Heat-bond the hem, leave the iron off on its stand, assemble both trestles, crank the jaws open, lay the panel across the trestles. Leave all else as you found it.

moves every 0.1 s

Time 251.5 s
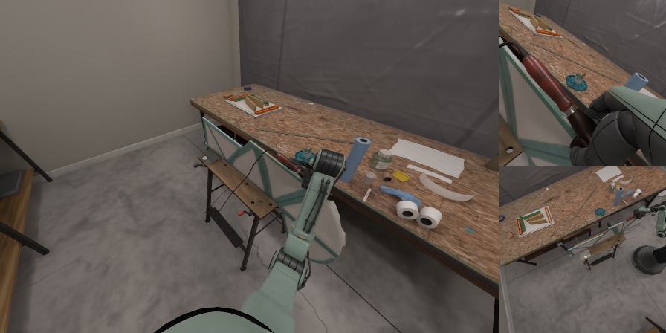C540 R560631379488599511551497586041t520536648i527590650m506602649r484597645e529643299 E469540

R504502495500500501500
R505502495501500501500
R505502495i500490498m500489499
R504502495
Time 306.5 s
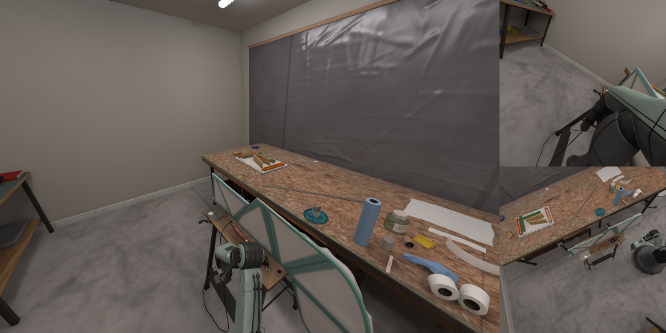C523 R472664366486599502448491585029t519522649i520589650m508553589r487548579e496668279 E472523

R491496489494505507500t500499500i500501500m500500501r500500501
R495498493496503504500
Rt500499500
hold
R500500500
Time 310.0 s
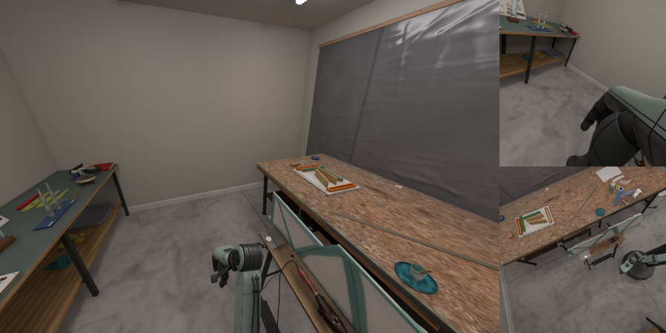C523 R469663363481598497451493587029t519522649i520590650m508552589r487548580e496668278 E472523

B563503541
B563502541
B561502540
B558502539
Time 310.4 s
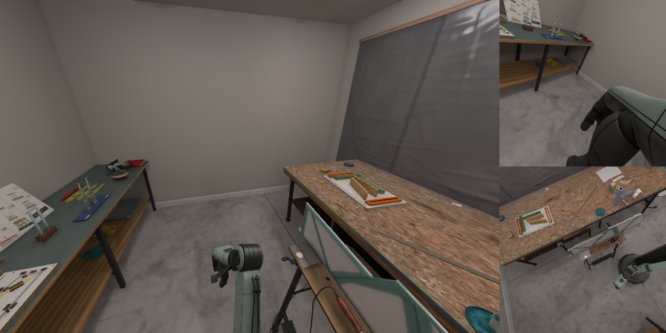C523 R469663363481598497451493587029t519522649i520590650m508552589r487548580e496668278 E472523

B556502538
B552502535
B548502532
B543502527
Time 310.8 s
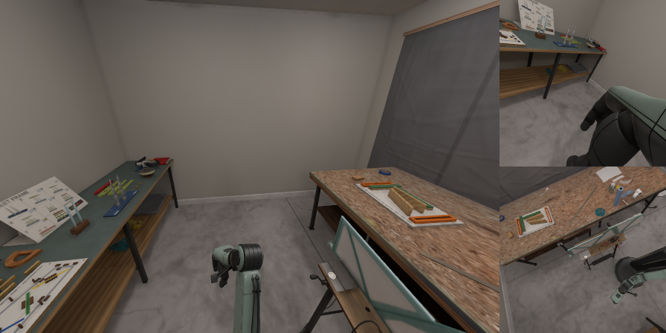C523 R469663363481598497451493587029t519522649i520590650m508552589r487548580e496668278 E472523

B538501524
B532501520
R501499499 B526501517
R502499499 B519501512
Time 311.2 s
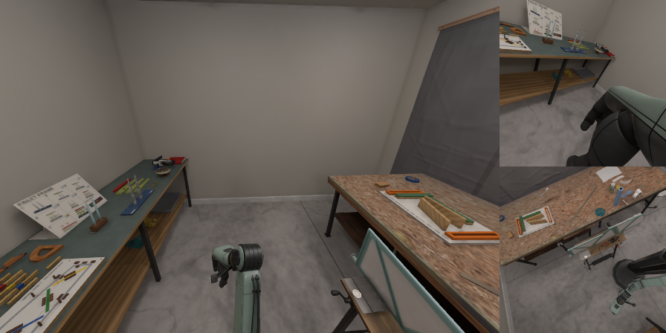C523 R469663363481598497451493587029t519522649i520590650m508552589r487548580e496668278 E472523

B512501507
B506500504
B503500502
B503500500
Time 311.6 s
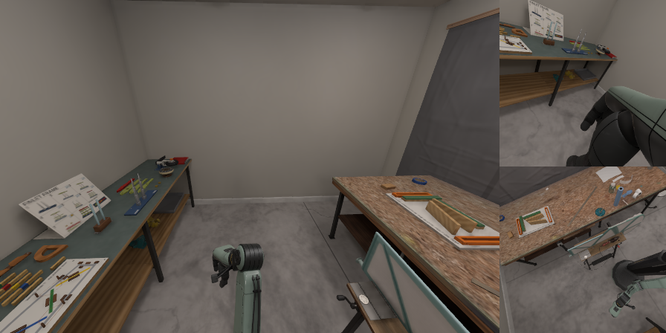C523 R470663363481598497451493587029t519522649i520590650m508552589r487548580e496668278 E472523

B506500497
B509500494
B513500491
B516500489
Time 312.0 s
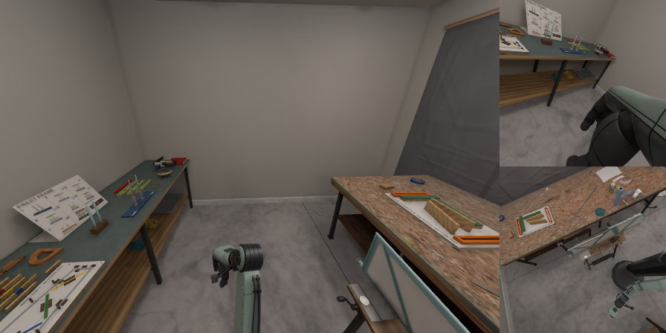C523 R470663363481598498451493587029t519522649i520590650m508552589r487548580e496668278 E472523

B519500486
B521500484
B524500481
B527500479
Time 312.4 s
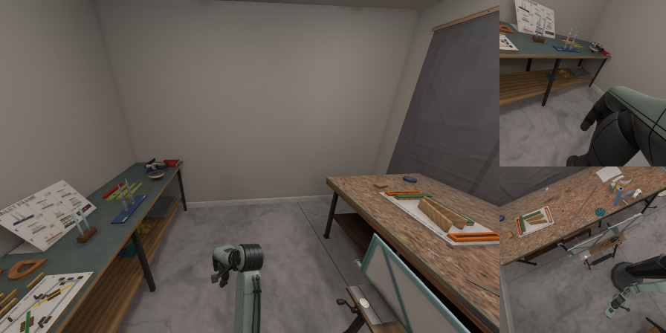C523 R470663363481598498451493587029t519522649i520590650m508552589r487548580e496668278 E472523

B531500477
B534499475
B536499473
B538499472
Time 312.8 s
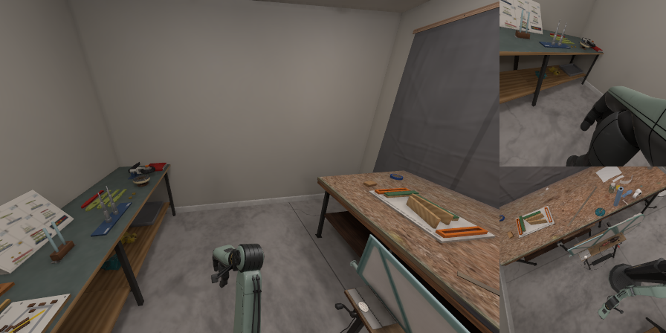C523 R470663363481598497451493587029t519522649i520590650m508552589r487548580e496668278 E472523

B541499470
B543499468
B545498467
B548498466
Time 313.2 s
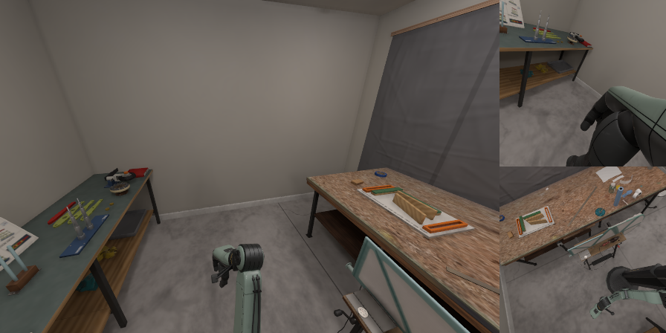C523 R470663363481598497451493587029t519522649i520590650m508552589r487548580e496668278 E472523

R501500500 B551498466
B552498465
B554498463
B556498462
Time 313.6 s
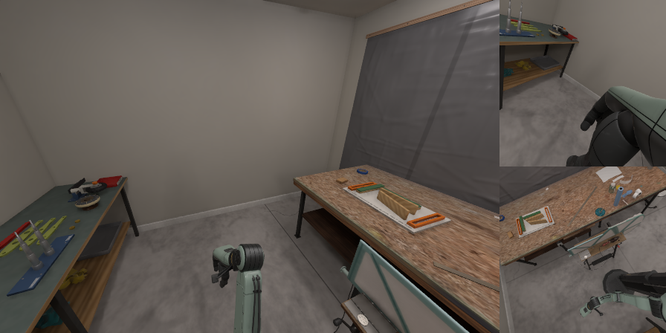C523 R470663363481598497451493587029t519522649i520590650m508552589r487548580e497668278 E472523

B558498461
B559497460
B560497459
B562497459
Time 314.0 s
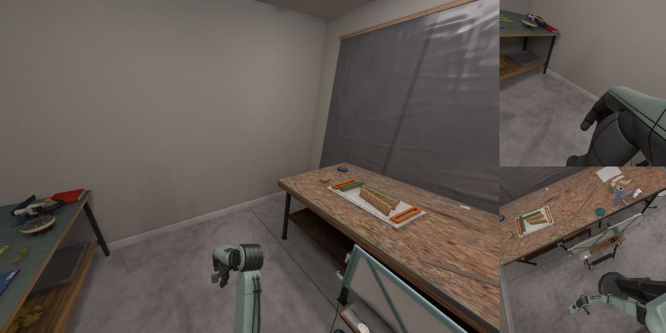C523 R470663363481598497451493587029t519522649i520590650m508552589r487548580e496668278 E472523

B563497459
B565497458
B565497458
B566497456
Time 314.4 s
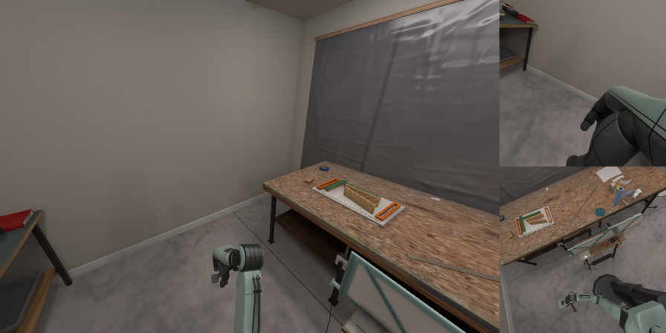C523 R470663363481598497451493587029t519522649i520590650m508552589r487548580e497668278 E472523

B567497456
B568497455
B567497455
B568497454
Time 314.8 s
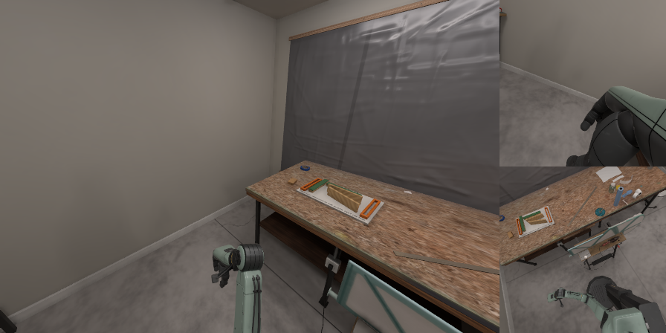C523 R470663363481598497451493587029t519522649i520590650m508552589r487548580e497668278 E472523

R501500500500501500500 B568497455
B568497454
B568497454
B568497455
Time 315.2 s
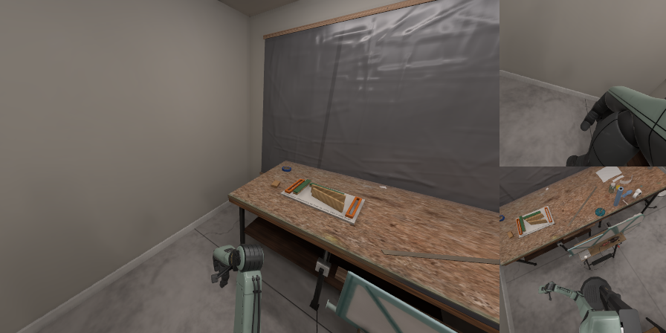C523 R470663363481598498452493588029t519522649i520590650m508552589r487548580e496668278 E472523

B567497455
B566497455
B566497456
B565497457
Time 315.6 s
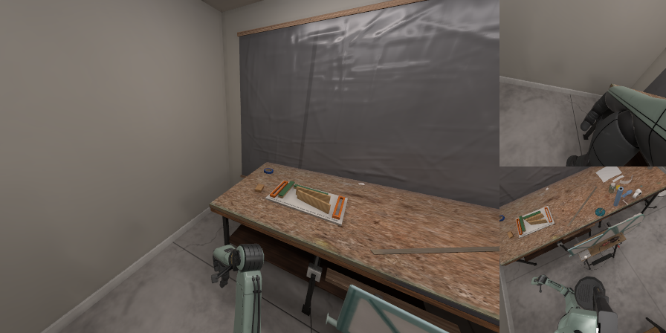C523 R470663363481598498452493588029t519522649i520590650m508552589r487548580e496668278 E472523

B565497457
B563497458
B561497459
B561497460
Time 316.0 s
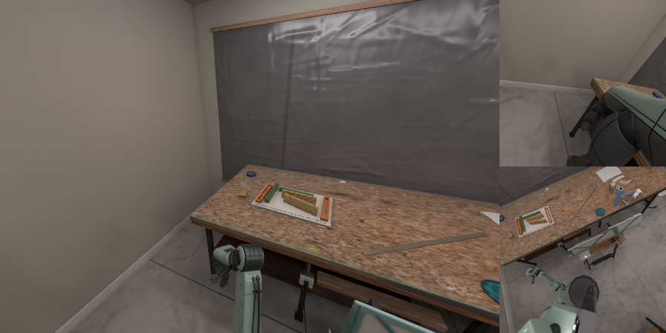C523 R470663363481598497452493588029t519522649i520590650m508552589r487548580e497668278 E472523

B559497462
B557497463
B555497464
B554497466
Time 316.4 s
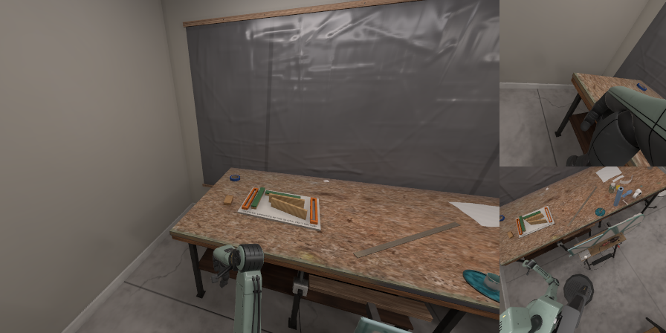C523 R470663363481598497452493588029t519522649i520590650m508552589r487548580e497668278 E472523

B552498468
B550498470
B547498470
B545498472
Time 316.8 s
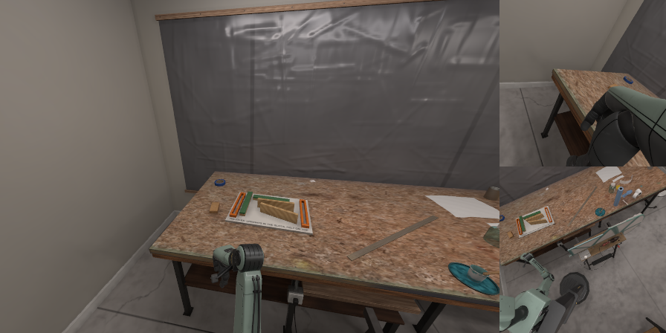C523 R470663363481598497452493588029t519522649i520590650m508552589r487548580e497668278 E472523

R500499499 B543499475
B540499477
B538499477
B536499479
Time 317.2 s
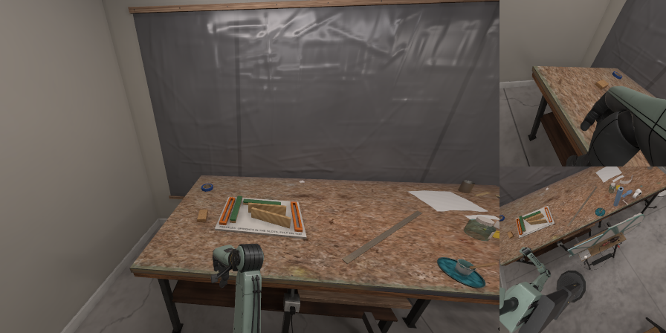C523 R470663363481598497452493588029t519522649i520590650m508552589r487548580e496668278 E472523

B533499481
R500500500 B530499483
B527500486
B524500488
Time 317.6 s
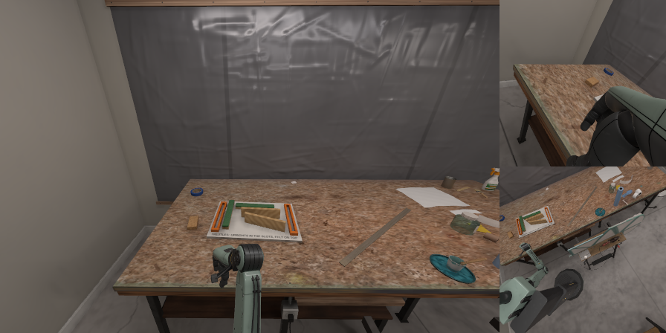C523 R470663363481598497452493588029t519522649i520590650m508552589r487548580e496668278 E472523

B521500487
B518500489
B516500491
B513500491
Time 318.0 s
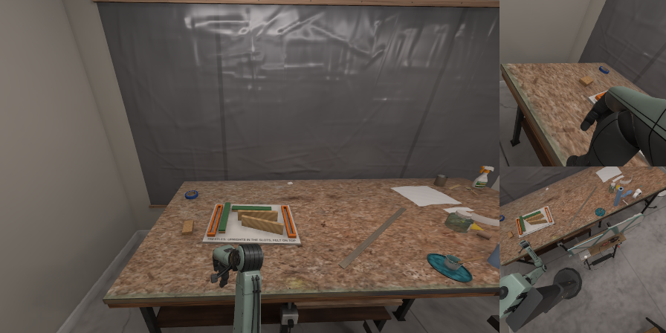C523 R470663363481598497452493588029t519522649i520590650m508552589r487548580e496668278 E472523

B509500493
B506500494
hold
B503500496
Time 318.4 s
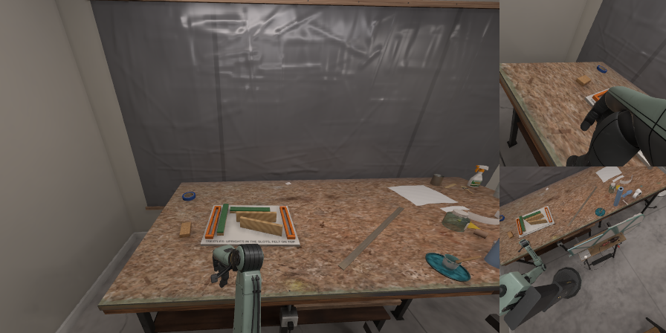C523 R470663363481598497452493588029t519522649i520590650m508552589r487548580e496668278 E472523

B508500493
B515500489
B523500485
R499501502499499500500 B531499480
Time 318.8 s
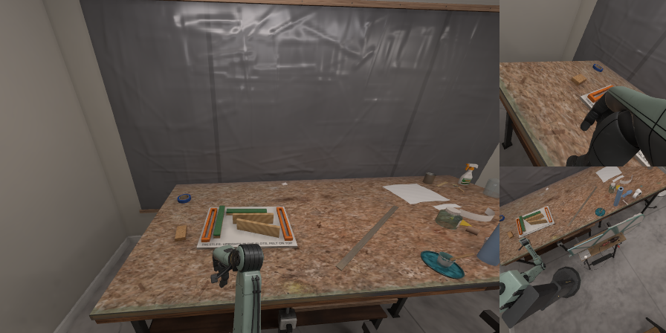C523 R470663364481598498452493588029t519522649i520590650m508552589r487548580e496669278 E472523

B538499476
B544499473
R500501501 B550499469
B555498464
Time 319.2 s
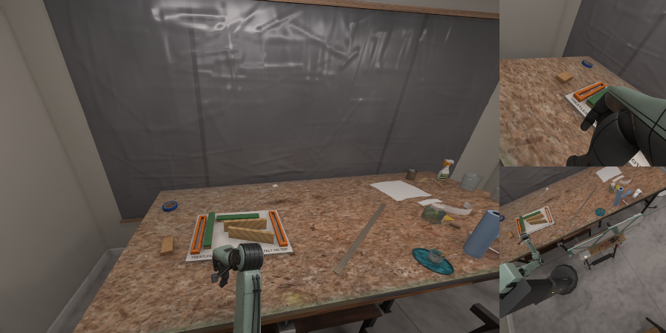C523 R470663364481598497451493587029t519522649i520590650m508552589r487548580e496668279 E472523

B557498461
B560498459
R501500500 B562498458
B562498457
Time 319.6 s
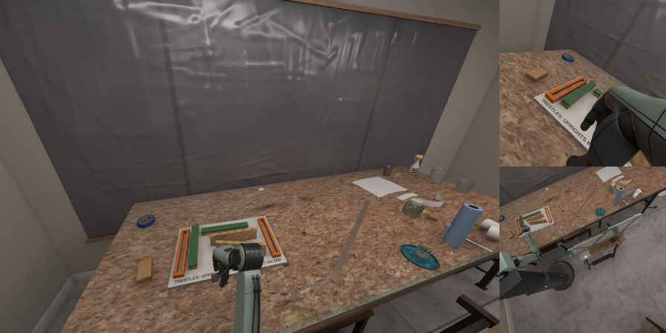C523 R470663363481598497451493587029t519522649i520590650m508552589r487548580e496668279 E472523

B561498458
B559498459
B556498461
B552498464
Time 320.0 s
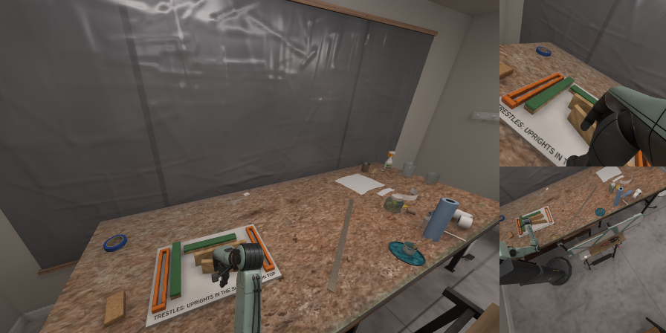C523 R470663363481598497451494587029t519522649i520590650m508552589r487548580e497668278 E472523

B547498468
B541499473
B534499478
B527499481
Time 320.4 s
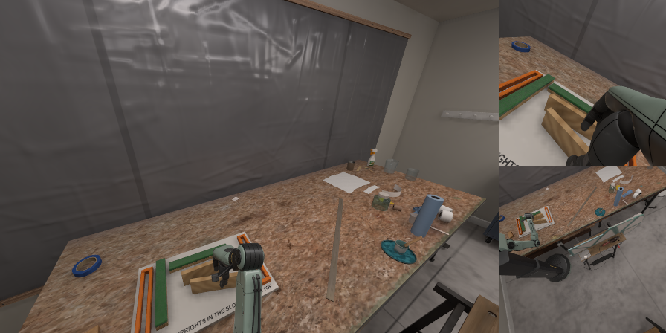C523 R470663363481598497451494587029t519522649i520590650m508552589r487548580e497668278 E472523

R500499498 B519499486
B511500493
hold
hold
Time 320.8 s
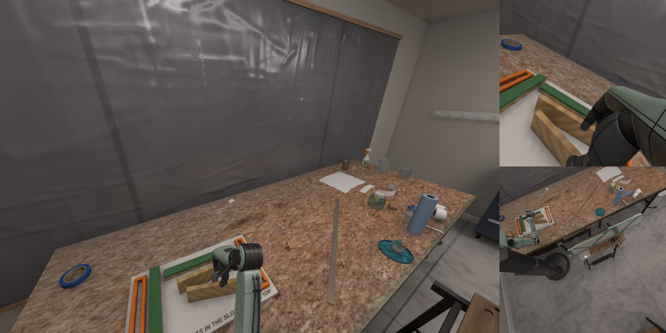C523 R470663363481598497451494587029t519522649i520590650m508552589r487548580e496668278 E472523

hold
hold
hold
hold
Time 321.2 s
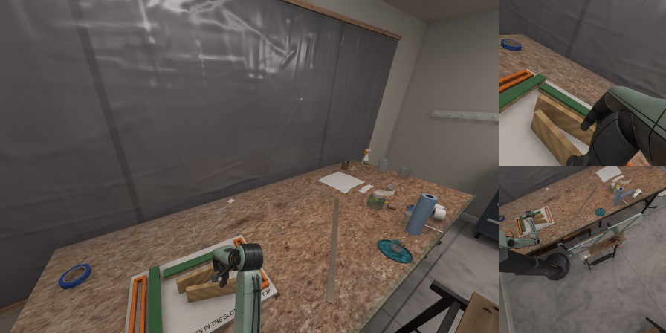C523 R470663363481598497451493587029t519522649i520590650m508552589r487548580e496668278 E472523

hold
hold
E509512
E529538
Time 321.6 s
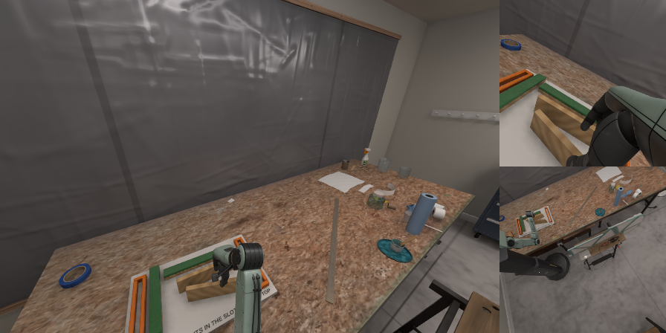C523 R471663364481598497452493588029t519522649i520590650m508552589r487548580e497668278 E472523

E551569
E566590
E566591
E551569
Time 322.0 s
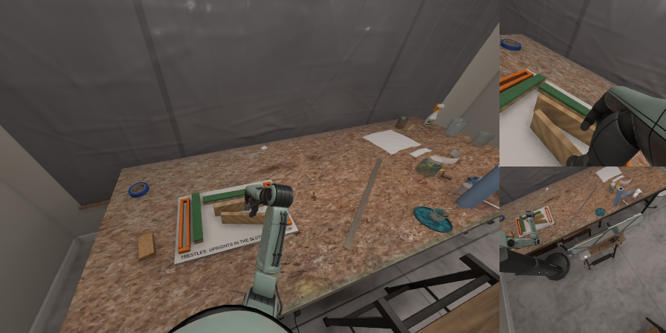C542 R505656369481598502475493597029t519522649i520590650m508552589r487548580e509661280 E486542

hold
hold
hold
hold
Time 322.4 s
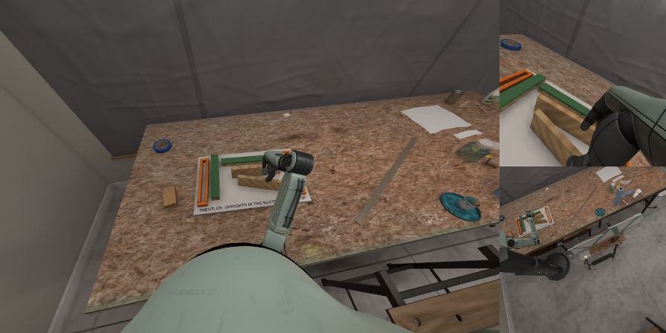C550 R519653370481598504485493599029t519522649i520590650m508552589r487548580e514658281 E492550

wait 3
Rt500499500i500502500m500500501
Rt500492502i501508502m500501510r500499506
Rt500483502i500522502m498515539r499502530
Rt500473500i505526500m497548555r497534559
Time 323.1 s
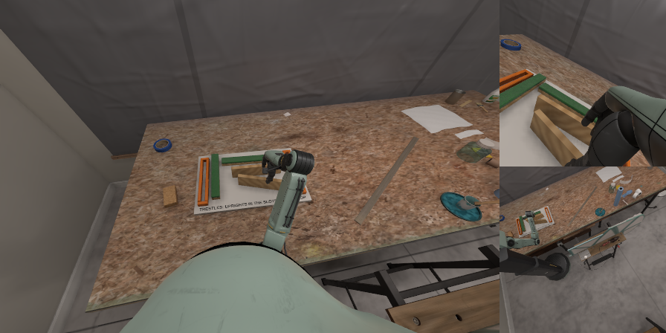C550 R519653370481598504485493599054t519509651i520607652m507559618r486547602e514658281 E492550

Rt501478498i504522497m498563545r497567556
Rt501485497i506513497m500548518r499566531
Rt500491498m500522503r500543505
Rm500514500r500518498
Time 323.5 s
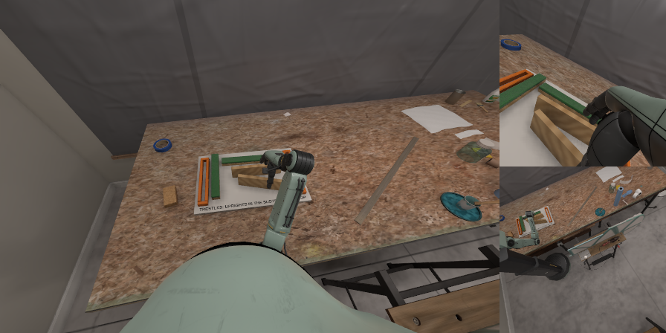C550 R519653370481598504485493599113t520488648i527624649m505617650r484620647e514658281 E492550

Rm500510500r500509498
hold
R500501502500502500500t500503501i500494501m500496499r500496500
R499504505499505501500t500506501m500495500
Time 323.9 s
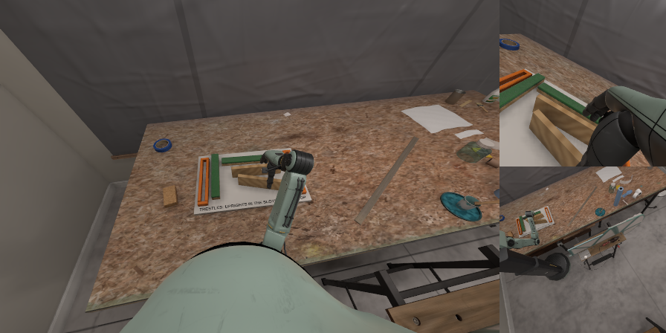C550 R519653370481598504487494599114t520489648i527621650m505622650r484623645e514658281 E492550

R499508509498508503500t500509501i500493501m500493500r500492500
R499511513497512503500t500510500i500493500m500492500r500492500
R498512515497514503500t500510500i500490500m500490500r500490500
R498512514498514504500t500510500i500490500m500490500r500490500
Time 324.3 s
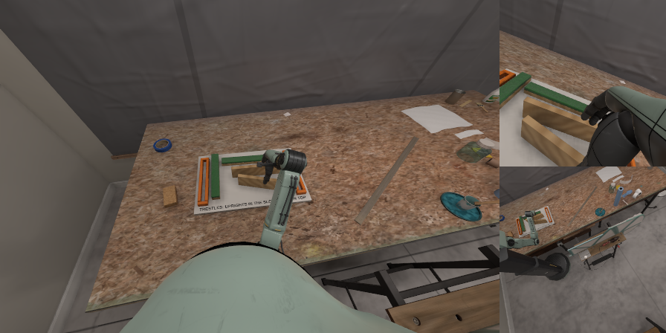C550 R518658376476597503505498600090t520502649i527610650m505612650r484612645e512658281 E492550

R498510511498512503500t500511500i500490500m500490500r500490500
R499506507499507501500t500511500i500490500m500490500r500490500
R500502504500503500500t500511500i500489500m500489500r500489500
R500501501t500510500i500489500m500489500r500489500
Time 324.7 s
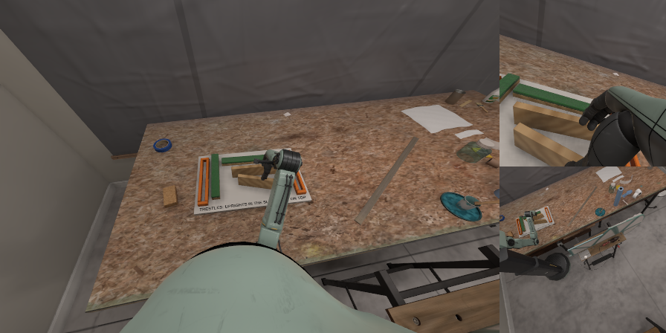C550 R518660379475597504515500599062t520515649i527596650m505598650r484598645e511658281 E492550

Rt500509500i500495500m500490500r500495500
Rt500502500i500495500m500495500r500495500
Rt500502500m500497500r500496500
Rt500500499i500498500m500499500
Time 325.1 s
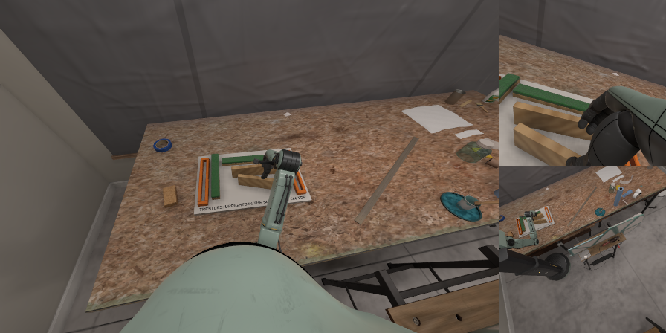C550 R518660379475597504515500599050t520521649i527590650m505591650r484591645e511658281 E492550

R500504500t499500500m500499500r500499500
R500511500t500501500i500499500
R501520499500501500500t500506500i500496500m500498500
R502528498t500502500i501500500m500499500
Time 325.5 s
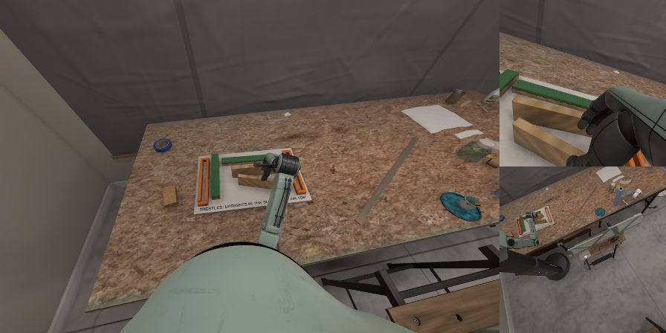C550 R518667378475597504515500599045t520524649i527587650m505589650r484591645e510660278 E492550

R501529498i500501500
R501525499m500501500
R500519500
R500513500
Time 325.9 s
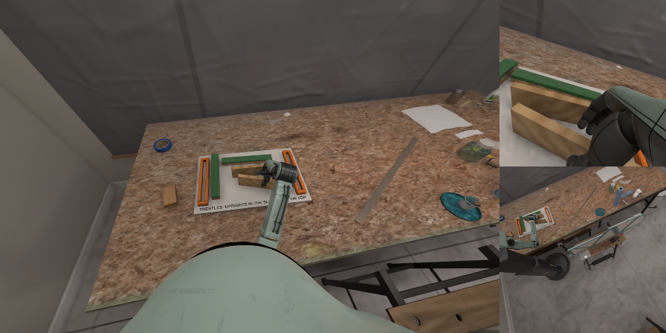C550 R518677378475597504515500599047t519523649i527589650m505590650r484591645e508662273 E492550

R500507500
R500503500
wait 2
Rt500503500i500496500m500497500r500496500
Rt500505500i500494500m500495500r500495500
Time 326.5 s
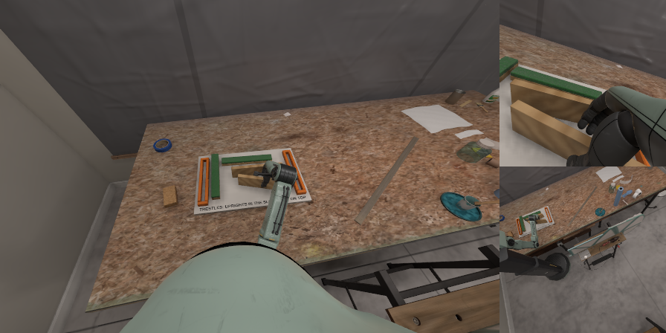C550 R518678378475597504516500599046t519524649i527588650m505589650r484590645e508662272 E492550

Ri500494500m500495500r500495500
Rt500504500i500494500m500495500r500495500
Rt500504500i500494500m500495500r500495500
Rt500504500i500494500m500495500r500495500
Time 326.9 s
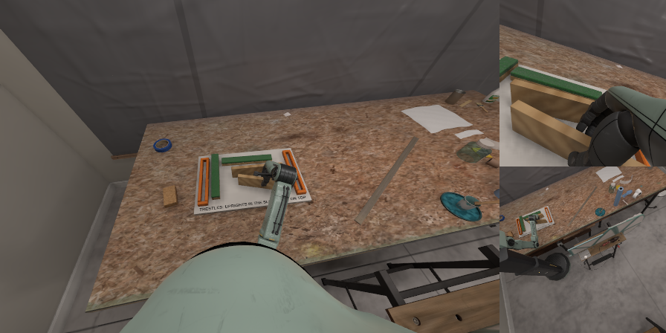C550 R518678378475597504516500599033t520529649i527580650m506582650r484583645e508662272 E492550

Rt500504500i500494500m500495500r500495500
Rt500504500i500494500m500495500r500495500
Rt500504500i500494500m500495500r500495500
Rt500504500i500494500m500495500r500495500
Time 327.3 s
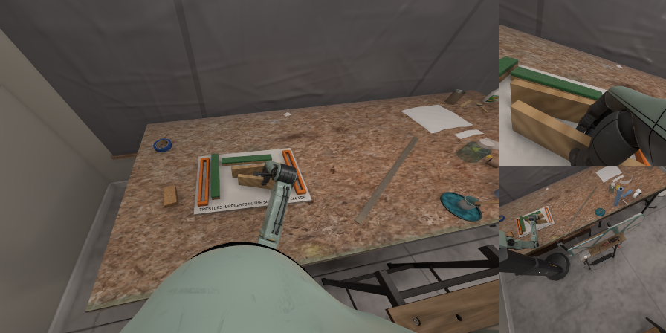C550 R518678378475597504516500599021t520534649i527573650m506576650r484576645e508662272 E492550

Rt500505500i500493500m500495500r500495500
Rt500505500i500498500m500495500r500495500
Rt499500500m500495500r500495500
Ri500499499m500495500r500495500
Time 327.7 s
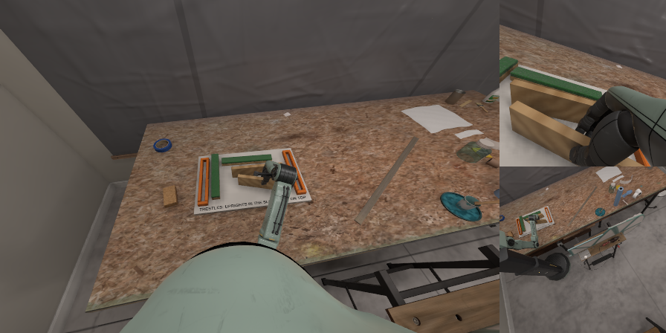C550 R518678378475597504516500599015t520536649i527570651m506570650r484570646e508662272 E492550

Rt500508498i500492498m500499499r500493500
Rt501516496i500490497m500499498r500499499
Rt502521494i500489496m500499498r500498499
Rm500498499r500497499
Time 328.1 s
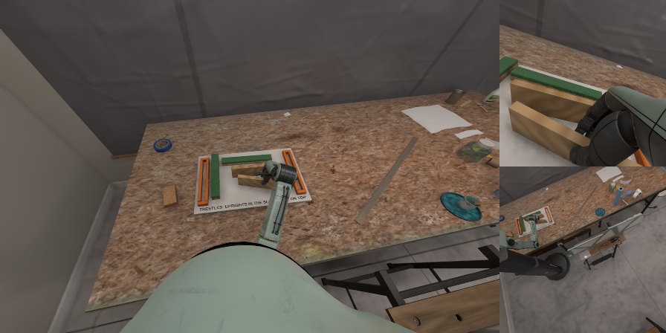C550 R518678378475597504515500599013t520536649i527568651m505569649r484569646e508662272 E492550

Rt502518495r500497499
Rm500497499
Rr501496498
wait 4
R499500500
hold
hold
hold
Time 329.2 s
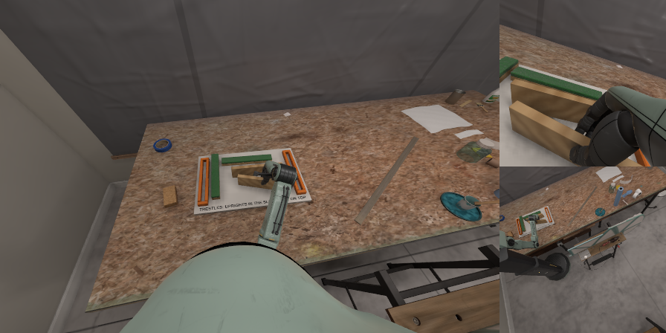C550 R518678378475597504515500599013t520536649i528568650m505569649r484568646e508662272 E492550

R499489500
R499477500
R500465500
R501458500500501501500
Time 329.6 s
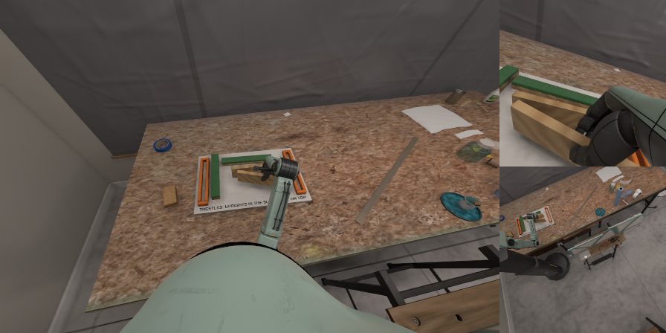C550 R518667378475597504516500599013t520536649i528568650m505569649r484568646e509661276 E492550

R505455502500503501500
R509459505500506500500
R514471509500511500500
R519485512499516500500
